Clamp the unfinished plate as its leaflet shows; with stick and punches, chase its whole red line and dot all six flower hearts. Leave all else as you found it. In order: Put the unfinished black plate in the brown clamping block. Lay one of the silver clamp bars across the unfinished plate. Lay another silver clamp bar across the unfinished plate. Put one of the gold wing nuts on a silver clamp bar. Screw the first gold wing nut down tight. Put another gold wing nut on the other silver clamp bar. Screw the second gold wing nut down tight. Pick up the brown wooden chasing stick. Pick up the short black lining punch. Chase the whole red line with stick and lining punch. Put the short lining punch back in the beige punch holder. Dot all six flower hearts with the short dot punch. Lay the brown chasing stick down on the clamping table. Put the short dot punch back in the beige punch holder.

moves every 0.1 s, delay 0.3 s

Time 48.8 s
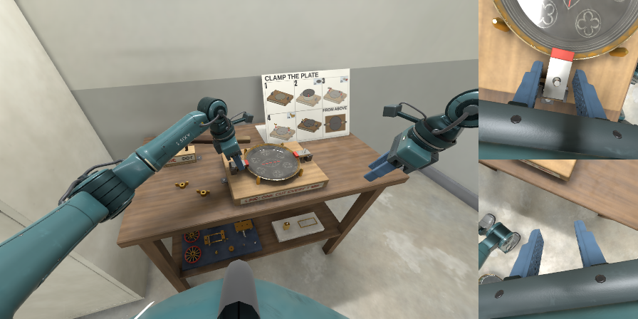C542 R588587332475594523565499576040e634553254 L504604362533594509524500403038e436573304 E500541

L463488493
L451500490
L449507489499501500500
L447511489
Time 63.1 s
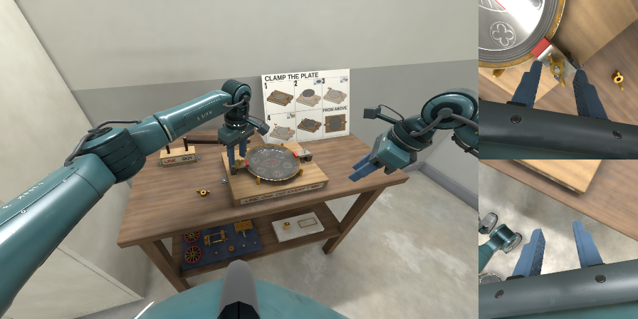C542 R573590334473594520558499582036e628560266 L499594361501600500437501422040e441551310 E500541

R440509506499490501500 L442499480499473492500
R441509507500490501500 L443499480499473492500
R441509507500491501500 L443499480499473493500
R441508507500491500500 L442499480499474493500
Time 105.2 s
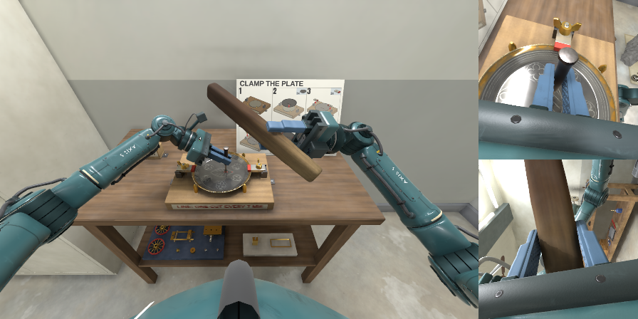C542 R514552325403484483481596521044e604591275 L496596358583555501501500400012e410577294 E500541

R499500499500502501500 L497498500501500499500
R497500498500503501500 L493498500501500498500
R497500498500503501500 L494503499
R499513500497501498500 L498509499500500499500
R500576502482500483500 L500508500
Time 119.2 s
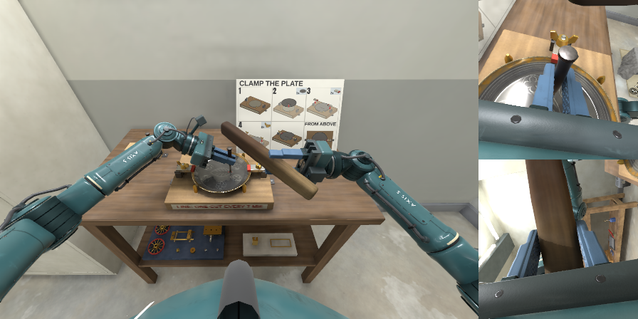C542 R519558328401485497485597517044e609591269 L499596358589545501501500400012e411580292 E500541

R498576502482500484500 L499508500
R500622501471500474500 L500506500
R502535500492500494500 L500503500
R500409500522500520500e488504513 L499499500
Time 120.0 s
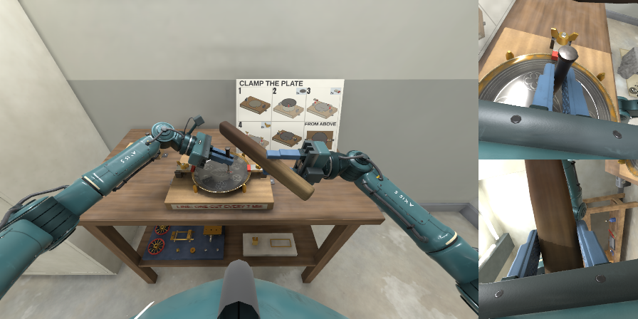C542 R517558328401484497484597517044e608592269 L497596358589545501501500400012e410580292 E500541

R499575502482500483500 L500508500
R501622502472500474500
R501534501493500494500 L500503500
R500409499522500520500 L500499500
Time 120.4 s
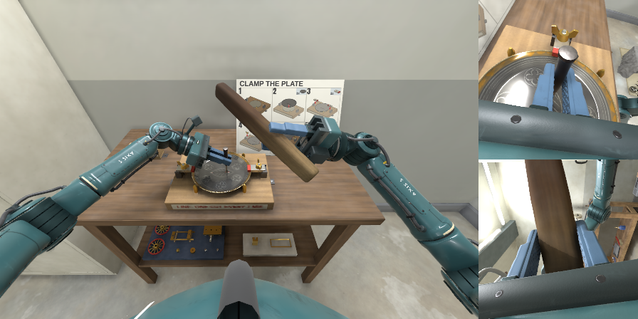C542 R516558327401485497485597517043e609592268 L496596358590544501501501400012e410580292 E500541

R500398498522501518500 L500498499
R501453497511500510500
hold
hold
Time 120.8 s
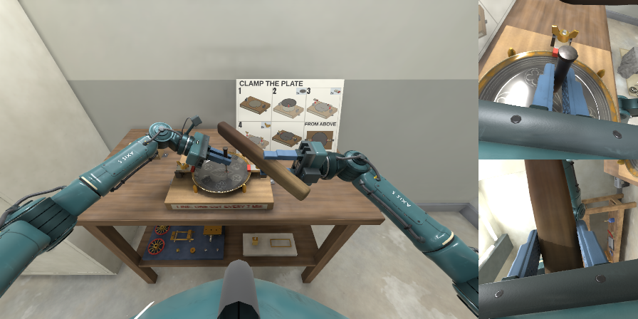C542 R516558327401485497485597517043e608592269 L496596358589545501501500400012e410580292 E500541

L500499500
hold
hold
L500499501
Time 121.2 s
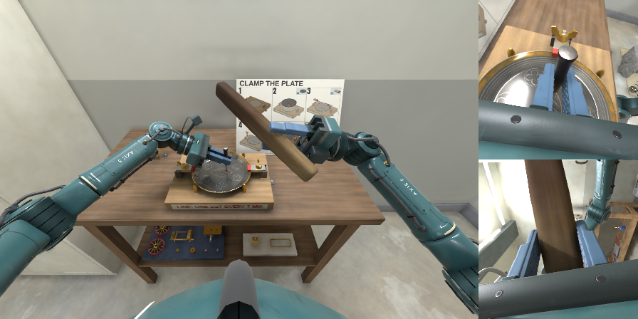C542 R516554327402481497481596520043e607592269 L496595358589545501501500400012e410580292 E500541

hold
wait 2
R497499500501497500500 L497500500
R494499500502495499500 L495500500500500501500
R495500500501496499500 L495505500
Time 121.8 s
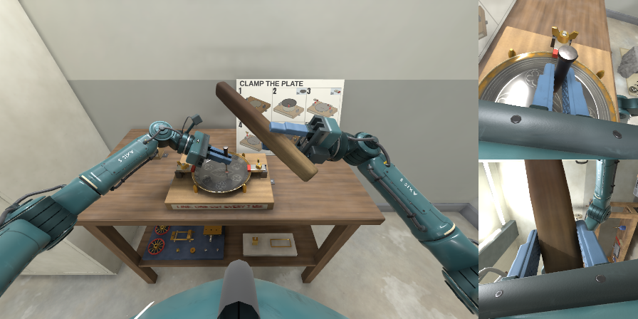C542 R516554327402481497481596520043e607592269 L496595358589545501501500400012e410580292 E500541

R498512500498498497500 L499509499
R500575501482500484500 L500509499
R500621501471500474500 L501507499
R501535501492500494500 L501503500
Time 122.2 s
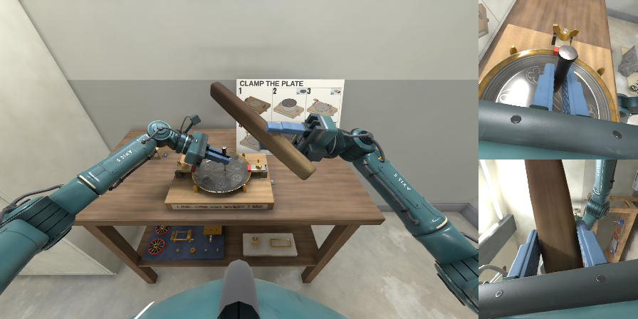C542 R514554327402483492481596520043e606592272 L495596358589546501501501400012e409580291 E500541

R500411500522500519500 L500499500
R497397498522501518500e489496519 L498496499
R496454496511500510500 L496493499
R495494499 L495495500
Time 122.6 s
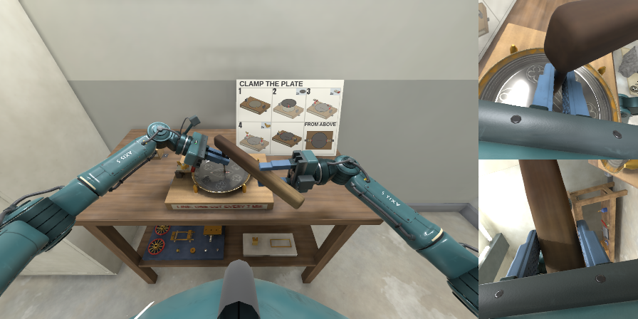C542 R514574327401493493493600505044e607592270 L494596358589546501501500400012e409579292 E500541

R494500500 L494498500
R494500500 L494501500
R496499500 L496504500
L498509500
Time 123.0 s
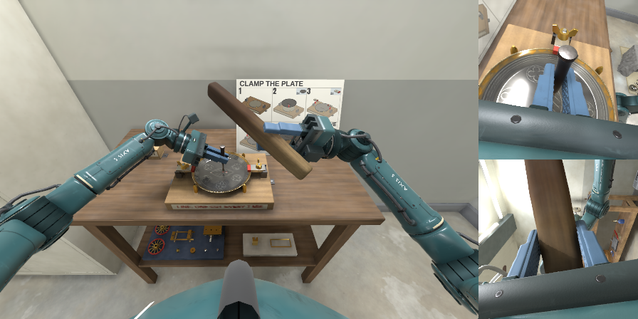C542 R512554326402482491480596520043e604593273 L493594358589546501501500400012e408579291 E500541

R500512500497500497500 L499511500
R499576501482500483500 L500508500
R500622501471500474500
R501534500492500494500 L501503500
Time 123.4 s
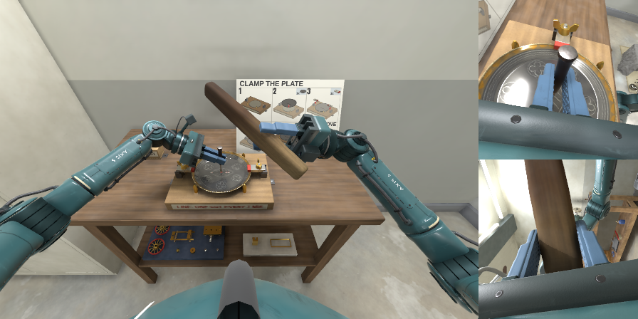C542 R511554327402482491481596520043e604593273 L492596358589546501501500400012e408580291 E500541

R500409500522500520500 L500499500
R496399499523500518500 L497498499
R494455496511500509500 L494498499
R496492498 L495503500
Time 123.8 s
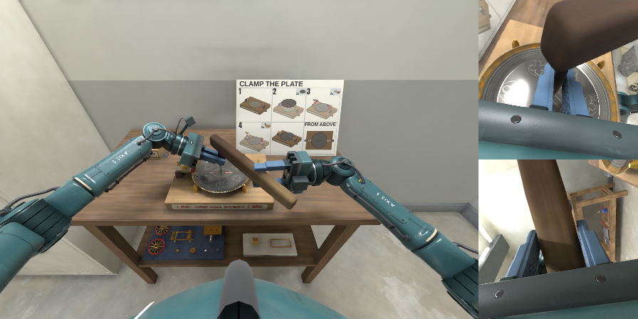C542 R511574327400493493493600505043e606593271 L491596358589546501501500400012e408579291 E500541

R498511500497500498500 L498508500
R499575502482500484500 L500508499
R500622502472500474500 L500507500
R501533501493500494500e502504493 L501503500
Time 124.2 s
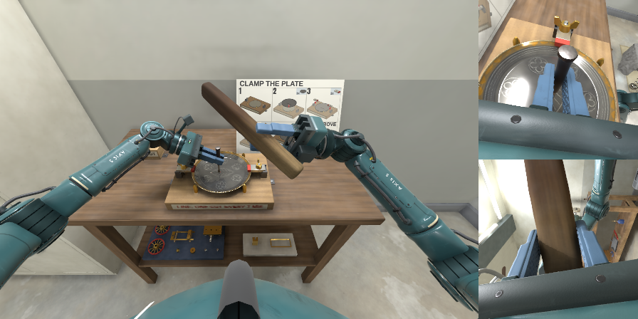C542 R509554326402483491481596520043e604592274 L490596358589546501501500400012e407579290 E500541

R499410500522500520500e487502513 L500499500
R496399498522500519500e487497519 L497498499
R495453496511500510500 L494498499
R496492499 L495503500
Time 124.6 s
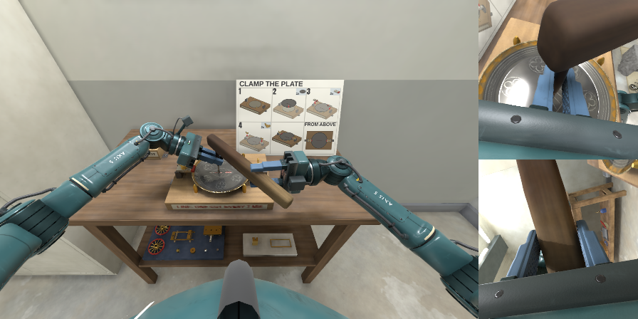C542 R509574327400494493494600505043e605593272 L490596358589546501501500400012e407579290 E500541

R498511500498500499500 L498508500
R499576501483500484500 L500508500
R500622501471500473500 L500507500
R501534501492500493500 L500503500
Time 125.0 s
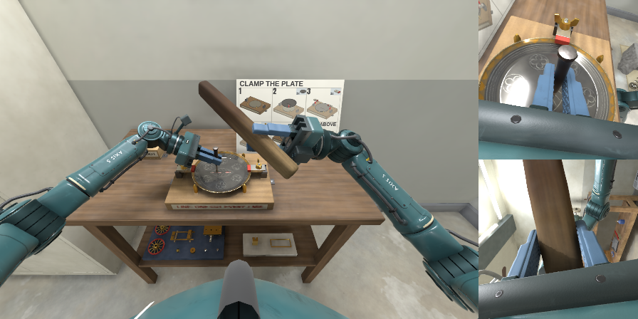C542 R507554326402482491481596520043e603593274 L488596358589546501501501400012e406579290 E500541

R500409500522500520500 L500499500
R500398499522501519500
R501455497511500510500
L501499500
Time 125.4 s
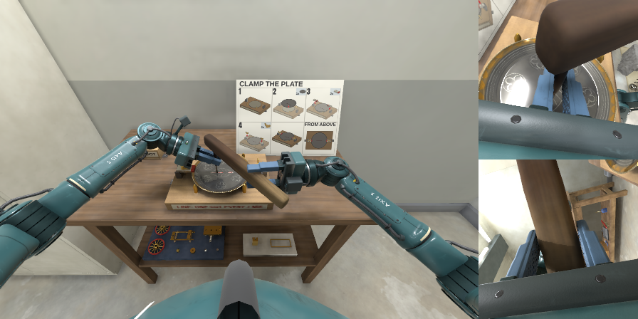C542 R507574326400494493493600505043e604593272 L488596358589546501501500400012e406579290 E500541

hold
R500499500 L499497500
L497487503
L495476507500499500500
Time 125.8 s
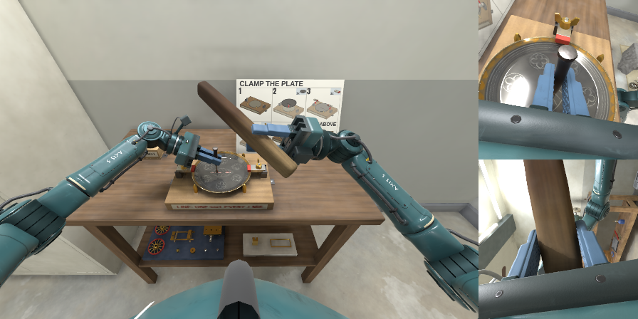C542 R507554326402482491480596520043e603593274 L488596358589546501501500400012e406579290 E500541

L490475514500492501500
L485482519500486502500
L480488524500482502500
L478490527499482502500
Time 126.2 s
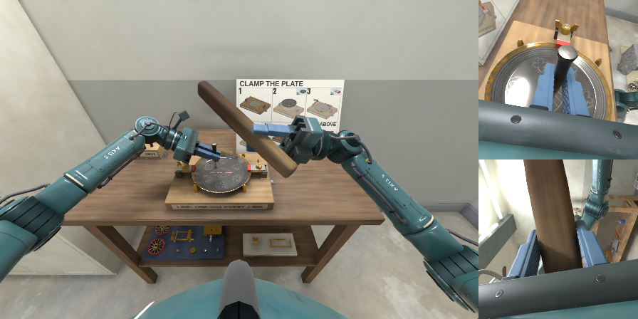C542 R507554326402482491480596520043e603593274 L487589360589546503503500400012e405576291 E500541

L477491528499482502500
L476491528500482502500
L479492524500484502500
L483493519499487502500
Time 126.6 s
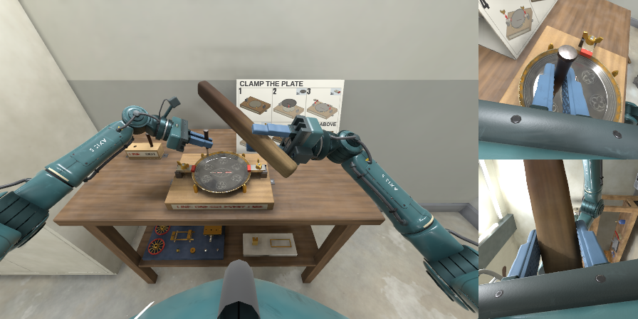C542 R507554326402482491480596520043e603593274 L478584370584549523527500404012e400572290 E500541

L490496511500492501500
hold
L500500500500500500500
hold
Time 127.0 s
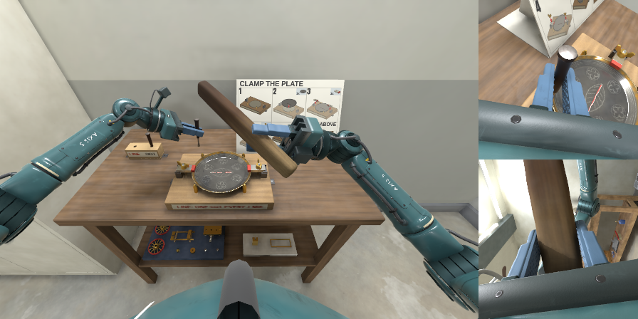C542 R507554326402482491480596520043e603593274 L470581379576551540547500412012e398569289 E500541

hold
L500500500
hold
R507499499 L504500497500502500500
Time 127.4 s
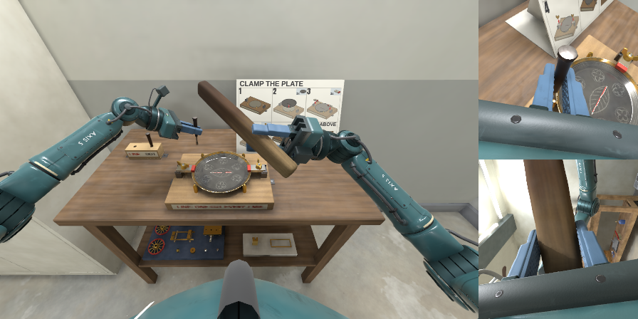C542 R507554326402482491480596520043e603593274 L470581380575551541548500412012e398569290 E500541

R520499499 L511501490500506500500
R530499498501499500500 L519501483501511499500
R534499498 L525502478501514498500
R526499498 L527502476500516498500
R513499499 L528503475500517498500
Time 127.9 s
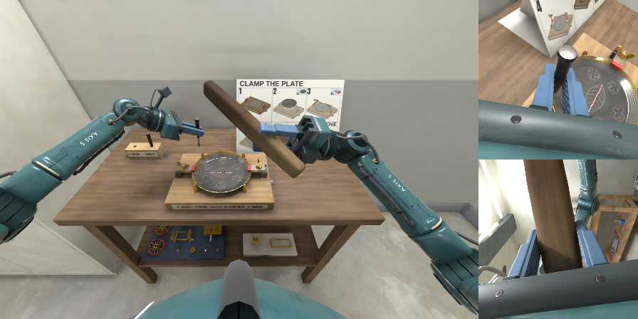C542 R514554325402482491481596521043e606592271 L474582376579551535540500409012e399570290 E500541

L527503476501517498500
L526505476501517498500
L527509479500514498500
L529517483500511498500
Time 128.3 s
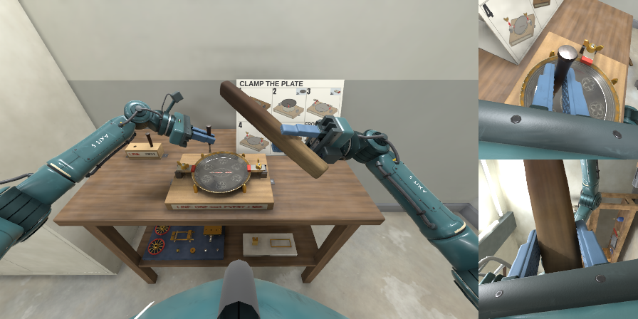C542 R521554325402482490481596521043e610591269 L486583366586549516518500402012e404572292 E500541

L527524489500506499500
L522525494
L515518498
L507509500500500500500
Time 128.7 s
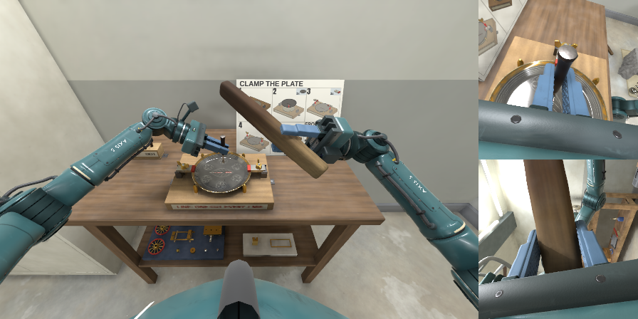C542 R521554325402482490481596521043e610591269 L497589359589546501501500400012e410577294 E500541

hold
L499500500
hold
hold
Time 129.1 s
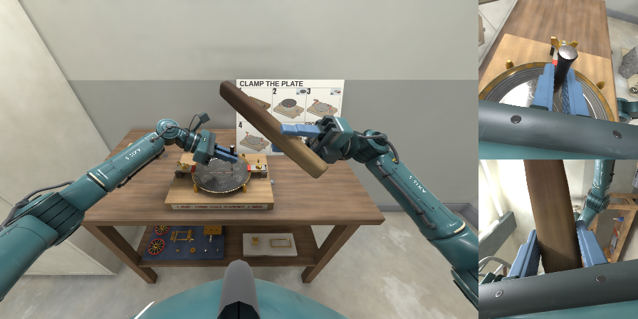C542 R521554325402482490481596521043e610591269 L501594359589546501501500400012e413579294 E500541

L500502500
L500504500
L500508500
R500512500497500498500 L500511499
R499575502482500484500 L500508499
R500621502471500474500
